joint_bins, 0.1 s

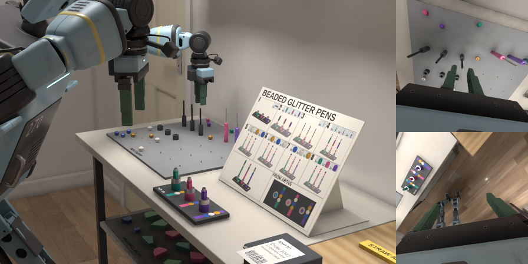R joints 143 57 -85 110 -67 109 -122, 424 -288 1133, 0 0 -100, 0 -100 0, 110. L joints 121 79 -93 81 91 -90 37, 466 590 937, 1 -1 -100, 57 -82 1, 26. Torso joints 405. Base. Camera 688 -1443 1454, -11 95 -30, 99 11 0

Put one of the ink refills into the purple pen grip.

128 128 128 128 128 128 128 255 124 128 127 128 128 132 128 59 128 128 128 128
